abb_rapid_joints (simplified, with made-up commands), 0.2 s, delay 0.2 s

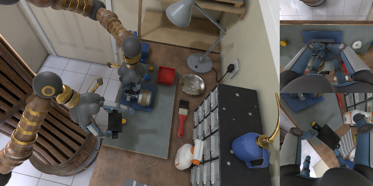R joints 7 25 -70 126 -1 -109 114, 501 167 201, 53 21 -82, 61 -77 20, 82, tips 0 -51 179, 115 0 177, 0 51 179, -115 0 177. L joints -84 -52 79 129 53 -106 9, 448 413 112, 0 0 -100, -92 39 0, 12, tips 0 16 180, 16 0 179, 0 -16 179, -16 0 179. Torso joints 492. Camera 722 25 876, -24 43 -87, 83 55 4
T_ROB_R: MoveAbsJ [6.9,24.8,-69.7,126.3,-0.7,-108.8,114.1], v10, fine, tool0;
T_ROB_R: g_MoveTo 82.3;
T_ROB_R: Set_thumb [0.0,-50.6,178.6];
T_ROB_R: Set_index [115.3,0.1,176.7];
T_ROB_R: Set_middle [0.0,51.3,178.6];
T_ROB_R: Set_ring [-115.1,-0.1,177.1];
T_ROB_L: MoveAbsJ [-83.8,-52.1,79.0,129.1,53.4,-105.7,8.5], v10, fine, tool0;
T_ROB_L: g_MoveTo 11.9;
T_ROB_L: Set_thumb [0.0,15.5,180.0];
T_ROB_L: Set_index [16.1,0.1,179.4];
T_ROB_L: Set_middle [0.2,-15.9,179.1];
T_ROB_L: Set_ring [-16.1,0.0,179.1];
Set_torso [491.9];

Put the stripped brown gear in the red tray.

T_ROB_R: g_MoveTo 67.8;
T_ROB_R: Set_thumb [0.0,-37.3,174.8];
T_ROB_R: Set_index [115.4,0.1,176.6];
T_ROB_R: Set_middle [0.3,33.1,173.5];
T_ROB_R: Set_ring [-115.0,-0.1,177.1];
T_ROB_L: MoveAbsJ [-83.8,-52.1,79.0,129.0,53.4,-105.7,8.5], v10, fine, tool0;
T_ROB_L: g_MoveTo 0.0;
T_ROB_L: Set_thumb [0.0,6.8,175.3];
T_ROB_L: Set_index [5.2,0.3,174.0];
T_ROB_L: Set_middle [0.2,-6.2,173.7];
T_ROB_L: Set_ring [-5.7,0.2,173.6];
